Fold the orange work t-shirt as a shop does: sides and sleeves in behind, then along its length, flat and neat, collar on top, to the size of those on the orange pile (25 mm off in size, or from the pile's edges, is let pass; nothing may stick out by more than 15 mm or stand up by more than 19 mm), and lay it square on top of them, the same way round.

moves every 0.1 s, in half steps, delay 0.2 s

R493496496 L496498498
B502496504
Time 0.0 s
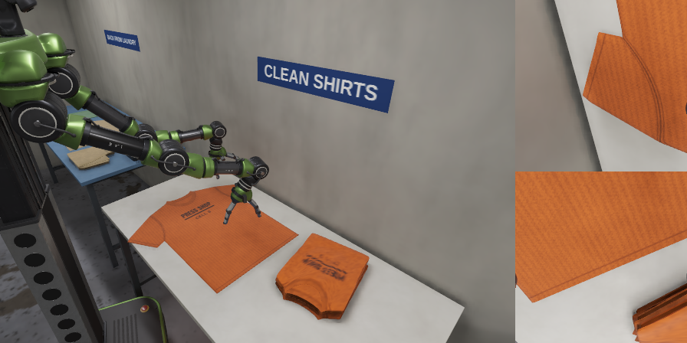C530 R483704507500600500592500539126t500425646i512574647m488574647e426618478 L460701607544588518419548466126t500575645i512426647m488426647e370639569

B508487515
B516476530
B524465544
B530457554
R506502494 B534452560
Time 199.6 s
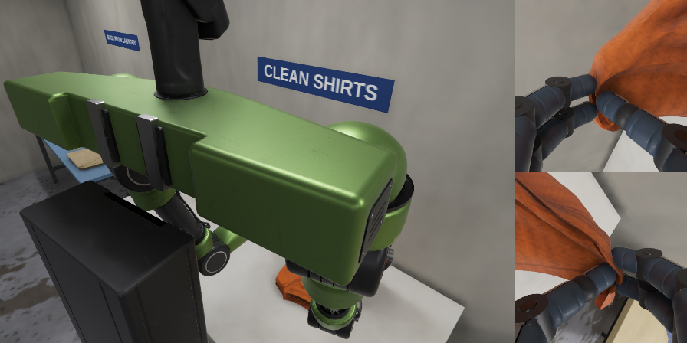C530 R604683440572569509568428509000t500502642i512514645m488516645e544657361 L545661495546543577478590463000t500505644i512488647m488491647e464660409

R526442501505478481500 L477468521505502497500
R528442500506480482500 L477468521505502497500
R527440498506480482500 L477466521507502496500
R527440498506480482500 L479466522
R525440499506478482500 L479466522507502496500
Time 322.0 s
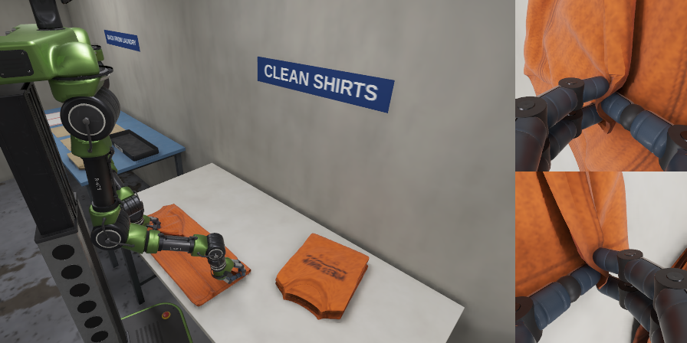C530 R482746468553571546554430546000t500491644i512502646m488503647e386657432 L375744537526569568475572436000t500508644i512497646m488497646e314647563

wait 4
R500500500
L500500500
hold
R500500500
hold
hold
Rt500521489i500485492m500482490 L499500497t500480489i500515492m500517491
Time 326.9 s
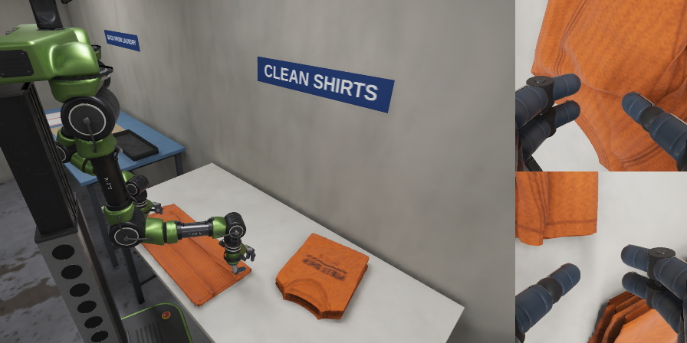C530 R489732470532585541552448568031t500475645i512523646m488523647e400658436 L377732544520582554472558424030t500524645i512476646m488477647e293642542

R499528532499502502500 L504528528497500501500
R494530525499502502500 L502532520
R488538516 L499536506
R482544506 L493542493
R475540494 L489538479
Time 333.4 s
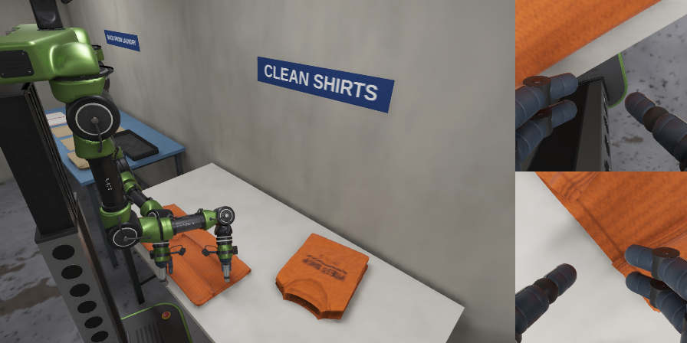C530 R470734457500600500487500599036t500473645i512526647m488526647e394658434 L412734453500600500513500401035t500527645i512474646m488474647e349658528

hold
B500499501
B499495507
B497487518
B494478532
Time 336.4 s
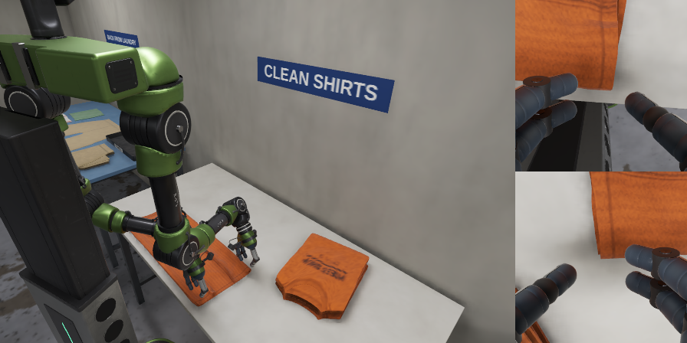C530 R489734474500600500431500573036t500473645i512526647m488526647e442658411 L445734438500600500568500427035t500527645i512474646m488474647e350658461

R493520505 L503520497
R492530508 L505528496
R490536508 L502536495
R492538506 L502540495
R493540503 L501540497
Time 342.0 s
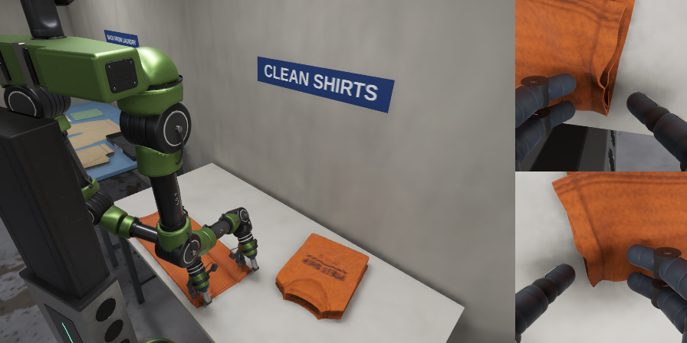C530 R488746476493599508432490572039t500471645i512528647m488527647e442658413 L446746437493599508569511428038t500529646i512473647m488473647e359656459

hold
hold
R498502501 L498502501
R496506502 L496506502
R496512502 L496512502
R496516502 L494516502
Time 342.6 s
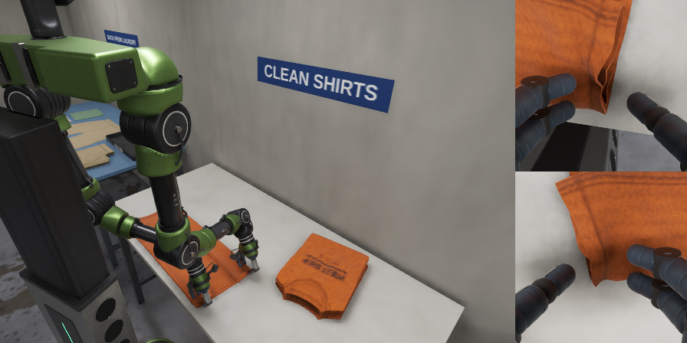C530 R488746475492599509432488572039t500472645i512528647m488527647e442658412 L446746437492599509569512428038t500529646i512473647m488473647e360656459

R496518502 L494518502
R496518502 L494518502
R496516502 L494516502
R496512502 L496514502
L494512502
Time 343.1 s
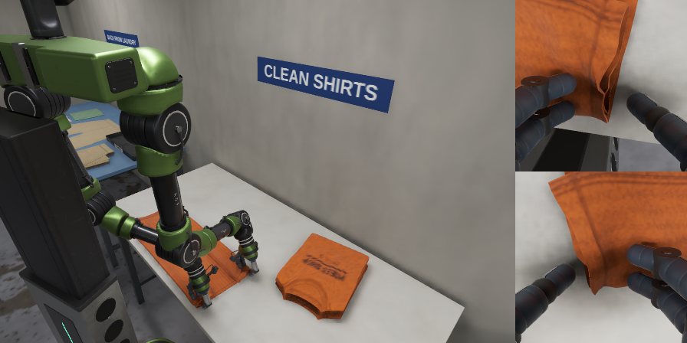C530 R488749476492599509432488572039t500472645i512528647m488527647e443658414 L446749437492599509569512428038t500528646i512473647m488473647e361656459

hold
hold
hold
R494510502t500503501i500495500m500496500 L493510505t500497501i500504500m500504500
Rt500504501i500494500m500495500 L492510506t500496500i500505500m500505500
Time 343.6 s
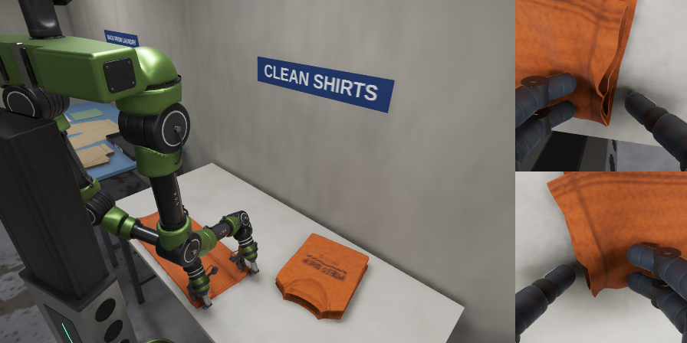C530 R488749476493599508432489572038t500472645i512528647m488527647e443658414 L446749437493599508569511428037t500527645i512473647m488473647e361656459

R493510505i500494500m500495500 L490510508i500505500m500505500
R492510506t500504500i500494499m500495500 L489512509t500496500i500505500m500505500
R490510506t500504500i500494499m500495500 L489510509t500496501i500505500m500505500
R490510506t500504500i500494499m500495500 L488510507i500505500m500505500
R492510506i500495500m500495500 L486510508t500497501i500505500m500505500
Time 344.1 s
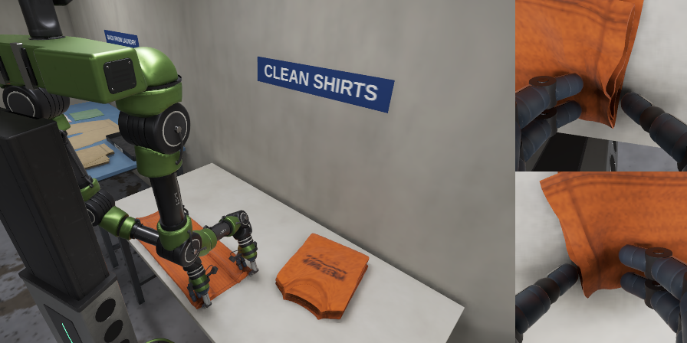C530 R488749477493599508432489572029t500474645i512520647m488520647e443658415 L446749438493599508569511428026t500523645i512479647m488479647e360656459

R492510506t500504501i500495500m500495500 Lt500496500i500505500m500505500
R492510506i500495500m500495500 L486512508t500495500i500505500m500505500
R492510506t500504501i500495500m500495500 L488512507i500505500m500505500
Rt500504500i500495500m500495500 L488510507t500496501i500505500m500505500
R493512503t500504500i500495500m500495500 L488510507t500496501i500505500m500505500
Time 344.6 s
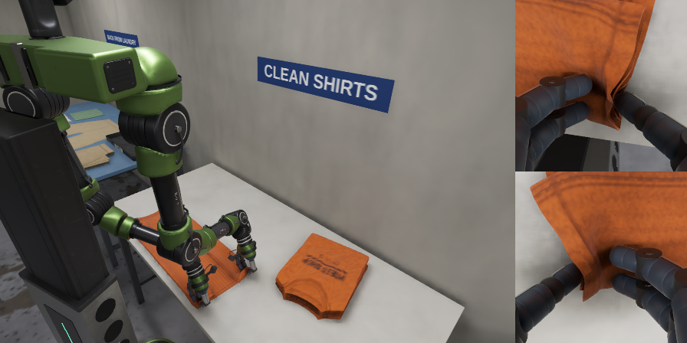C530 R487749478493599508432489572018t500478645i512514647m488514647e443658415 L445750439493599508569511428014t500517645i512486647m488485647e359656460

R494510502t500504500i500495500m500495500 Lt500496500i500505500m500505500
Rt500504501i500495500m500495500 Lt500495500i500506500m500506500
R497510499t500504500i500495500m500495500 Lt500495500i500506500
Rt500504500i500495500m500495500 Lt500495500i500506500m500505500
Rt500505500i500497500m500494500 Lt500494500i500501500m500506500
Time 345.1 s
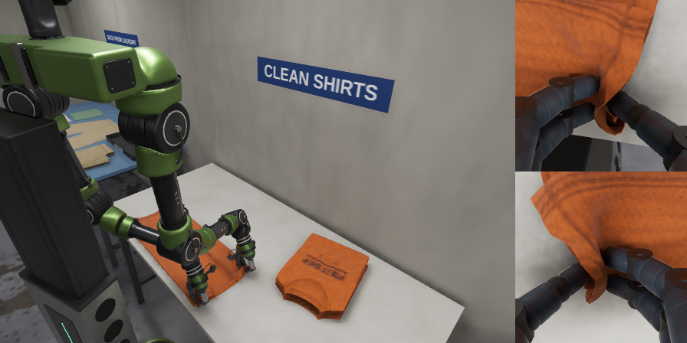C530 R486749479492599509432488572008t500483645i512508647m488508647e444658415 L444749440493599509569512428004t500513646i512491647m488491647e359657460

Ri500500499m500499500 Lt500494500
Rt500506498i500495498m500495498 Lt500498499i500503499m500502499
Rt500516493i500486495m500486494 Lt500488494i500512496m500510496
Rt500524487i500479490m500479489 Lt500478488i500520491m500518491
R498510496498500501500t500526485i500478489m500477488 Lt500472483i500524488m500523488
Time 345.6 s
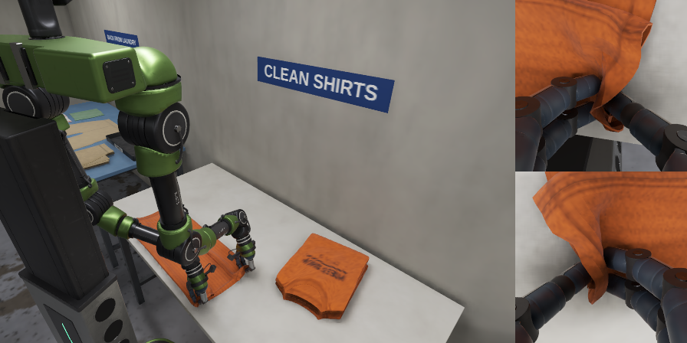C530 R486749479492599509432488572004t500486645i512507646m488507647e443658415 L444749440492599509569512428000t500510646i512492647m488493647e359657460

Rt500525486
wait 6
R498506496 L494506500
R496500500 L493500503
R491488504 L488488507
R485474511501500502500 L485474511501500502500
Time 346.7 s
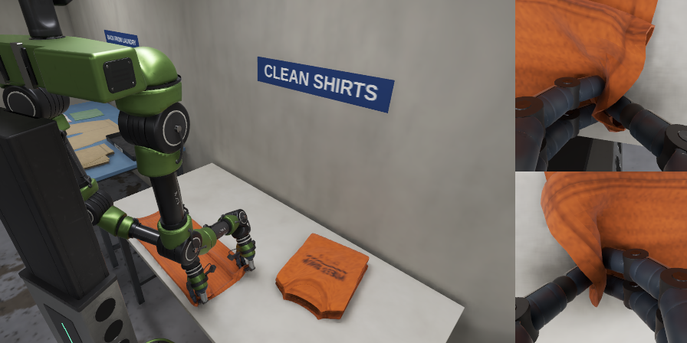C530 R486749479492599509432488572001t500488644i512506646m488505646e444658415 L444749440492599509569512428000t500509645i512494647m488495646e358657460

R479456517503500503500m500479489 L480458515502500504500
R473442524 L478444520503500503500
R472436527503500503500 L473438524504500505500
R470434528504500505500 L470434528506502504500
R470436528507502506500 L469436530507502506500
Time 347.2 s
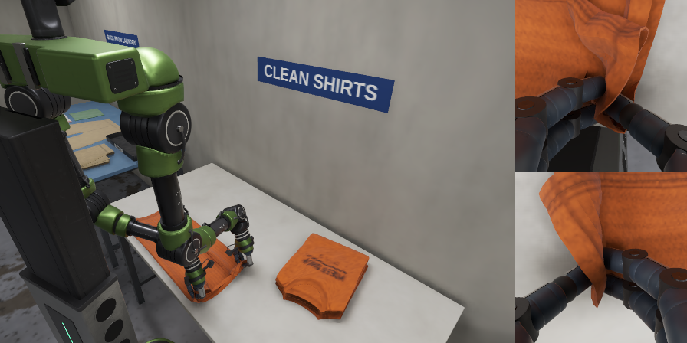C530 R483742482491599510432486572000t500488644i512506646m488505646e443658414 L441743443491599510568514428000t500508645i512497646m488496646e352658461

R471438529508502508500 L468438533508502508500
R471440529510504509500 L469440535508504510500
R472440531511504511500 L465440536511504511500
R474440531511504511500 L466440538511506511500
R476440530510506509500 L466440538511506511500
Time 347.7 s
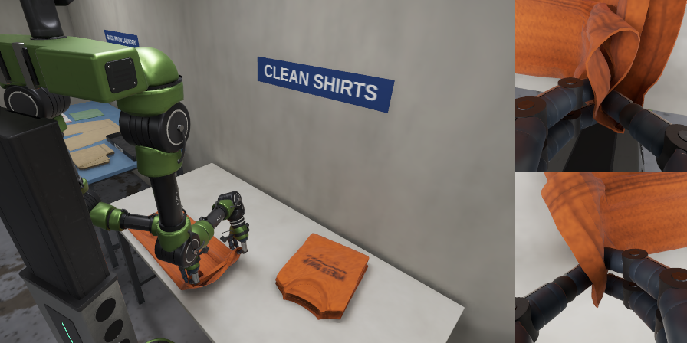C530 R477730488487598515434480572000t500488644i512506646m488505646e442658413 L435730449487598515566520428000t500508645i512497646m488496646e345658462

R477440527510506509500 L466442538511506511500
R477442527510508509500 L467442535511506511500
R481448523508506510500 L471448534510506509500
R484456520508506508500 L475458528509506507500
R488468514 L482470520507506506500
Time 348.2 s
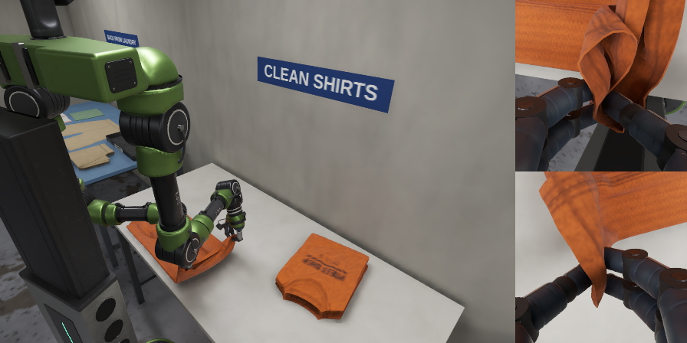C530 R472718495481596523438470573000t500488644i512506646m488505646e443658414 L428718458481596522562529427000t500508645i512497646m488496646e341658462

R490478508503504503500 L488480512
L492488508
hold
hold
hold
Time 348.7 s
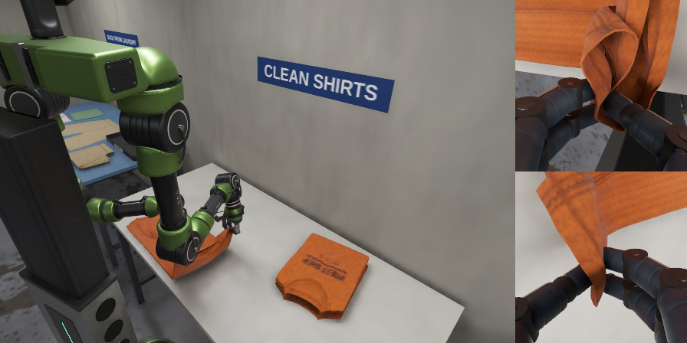C530 R470712497479594526441467574000t500488644i512506646m488505646e443658414 L425713462479594526559534426000t500508645i512497646m488496646e340658462

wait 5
B501502501
B504509503
B509519506
R494498502500500500500 B513529509
B517539512
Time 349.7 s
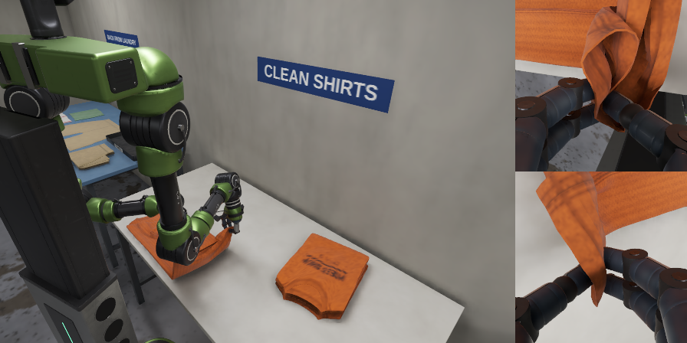C530 R469712499479594527441466573000t500488644i512506646m488506646e440658418 L424712463478594527559534427000t500508645i512497646m488496646e338658465

B521547515
B524553517
B525557519
B526560520
B527562520
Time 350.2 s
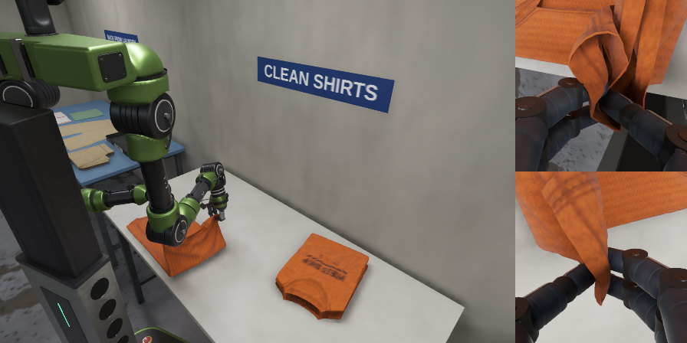C530 R447712524477594525437466570000t500488644i512506646m488506646e422658442 L404712486477594525563534430000t500508645i512497646m488496646e317658484

B528562520
B527560520
B525556519
B522550516
B519543514
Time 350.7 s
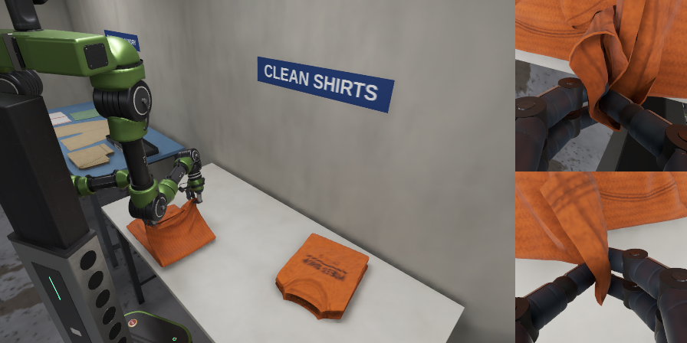C530 R416712556476594523432466565000t500488644i512506646m488506646e398658472 L376712514476594523568534435000t500508645i512497646m488496646e290658505

B515535511
B512526509
B507516505
hold
hold
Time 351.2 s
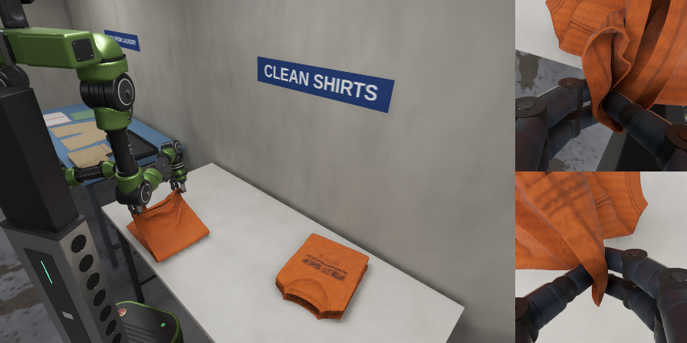C530 R396712573475594522429466562000t500488644i512505646m488505646e384658486 L358712530475594522571534438000t500508645i512497646m488496646e274658516

hold
hold
hold
hold
hold
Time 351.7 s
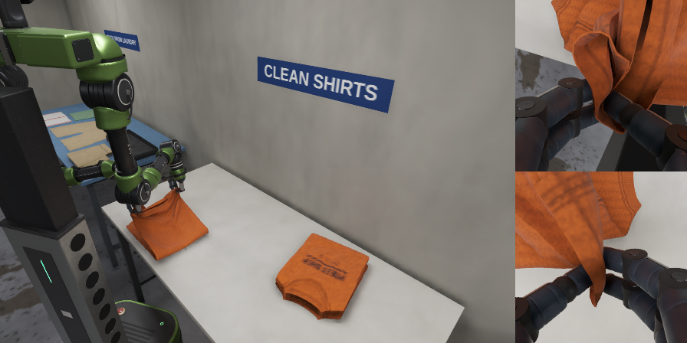C530 R396712573474594523430466562000t500488644i512506646m488505647e383658486 L358712530474594522571534438000t500508645i512497646m488496646e274658516

hold
hold
hold
hold
hold
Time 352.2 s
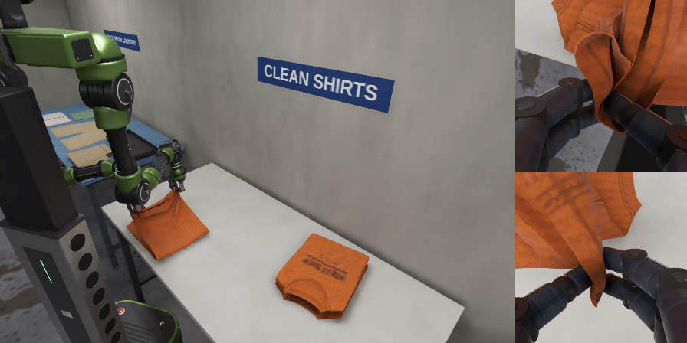C530 R396712573475594522430466562000t500488644i512506646m488505647e383658487 L358712530475594522571534438000t500508645i512497646m488496646e274658516

hold
hold
hold
hold
hold
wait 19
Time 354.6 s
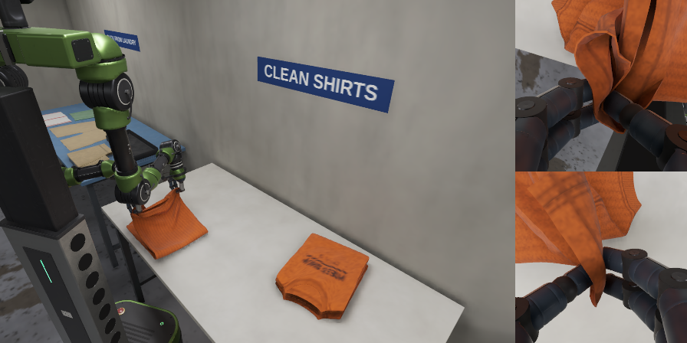C530 R396712573475594522430466562000t500488644i512506646m488505647e383658487 L358712530475594522571534438000t500508645i512497646m488496646e274658516

hold
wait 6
R498502498 L496502499
R496506501500502500500 L493506504500502500500
R493514504500506500500 L486514509500506500500
R489522507500508500500 L479524517500508500500
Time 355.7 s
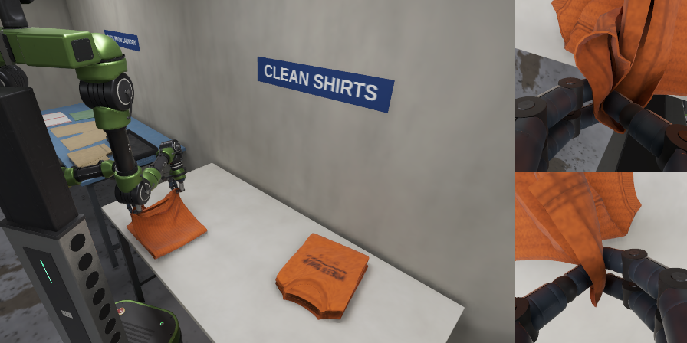C530 R396713573475594522430466562000t500488644i512506646m488505647e383658487 L358713530475594522570534438000t500508645i512497646m488496646e274658516

R486534511500510500500 L472534523500510500500
R483542514502512500500 L467542526500512500500
R482548518502510500500 L465548528502510500500
R480550519500508500500 L465552528502508500500
R478552519 L468554530
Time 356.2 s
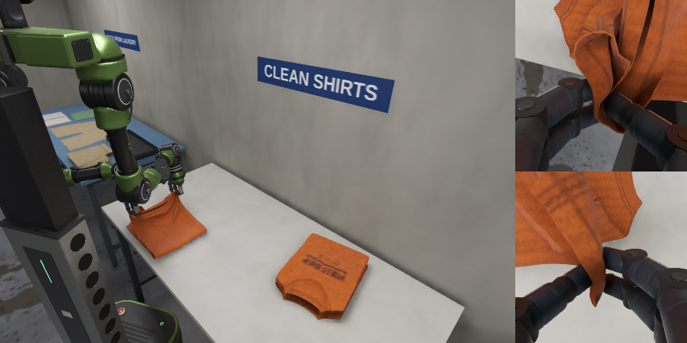C530 R393720576476594524434466567000t500488644i512506646m488505647e384658489 L353720535476594524566534433000t500508645i512497646m488496646e270658515

R476554520 L469556527
R476556522 L473556526
R475558524 L475558524
R476560522 L476560520
R480560519 L477562517
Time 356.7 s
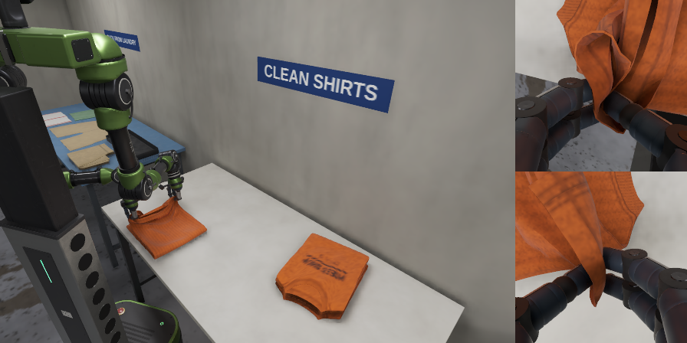C530 R389731581476594524435466568000t500488644i512506646m488505647e384657494 L347731541476594525565534432000t500508645i512497646m488496646e268657513

R483556514 L483556514
R488548511 L486550511
R491536506 L492536508
R495524503 L495526503
R496514501
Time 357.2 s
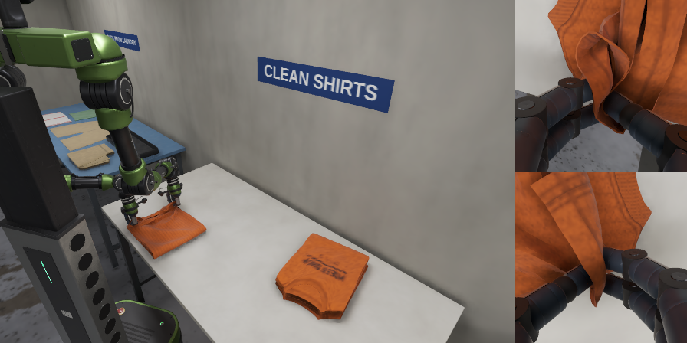C530 R386742584476594524435466568000t500488644i512506646m488505647e384657501 L343742544476594525565534432000t500508645i512497646m488496646e269657513

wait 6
L500500500
hold
hold
hold
R502494498 L501494496
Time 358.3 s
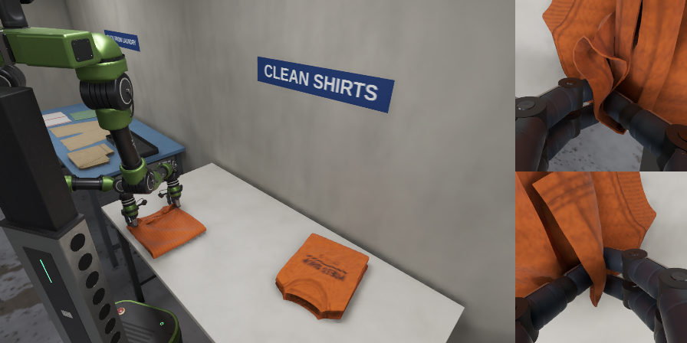C530 R385744585476594525435466568000t500488644i512506646m488505647e384656502 L343744545477594525565534432000t500508645i512497646m488496646e269657513

R503486495 L503486493
R507472492 L508474488
R510460488 L513460485
R515448482 L518448480
R520438477 L523438474
R523434474 L528434469
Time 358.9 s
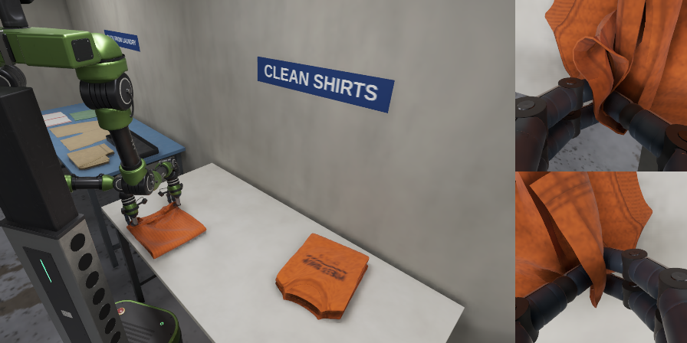C530 R386740583476594524435466568000t500488644i512506646m488505647e384657498 L345740543477594525565534432000t500508645i512497646m488496646e268657513

R526434470 L531434464
R528436467 L533434462
R531438466502500502500 L534438462500500502500
R533440464 L536440459
R534442462505500503500 L539442456503500503500
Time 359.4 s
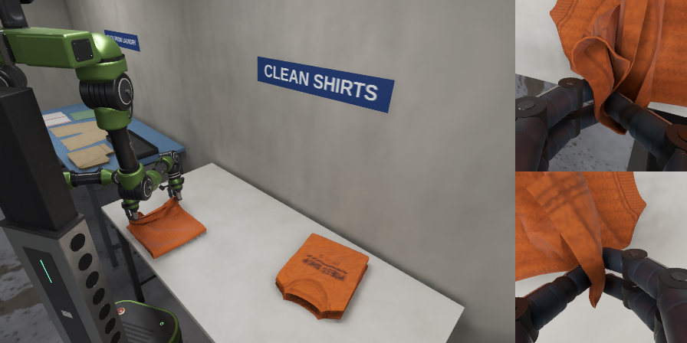C530 R391727578476594525435466568000t500488644i512506646m488505647e384658490 L351727537477594525565534432000t500508645i512497646m488496646e270658515

R536444457505500503500 L543444454505500505500
R538446457505500505500 L542448452505500505500
R538454459505500505500 L541454454505500505500
R533462464 L536460459503500505500
R525472472503500503500 L528470467
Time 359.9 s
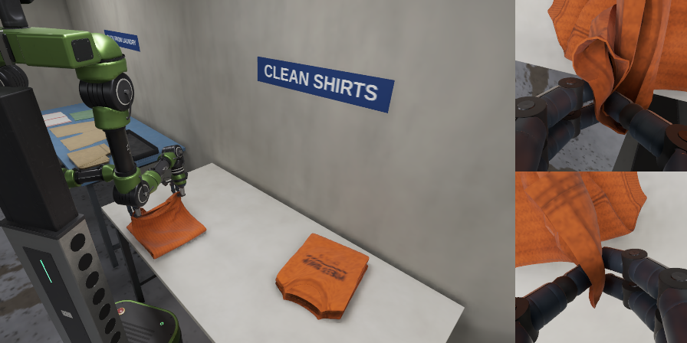C530 R399715570474592528436462567000t500488644i512506646m488505647e382658482 L359715528474593528564538433000t500508645i512497646m488496646e277658516

R516480480 L518480478
L510490488
L503496493
hold
hold
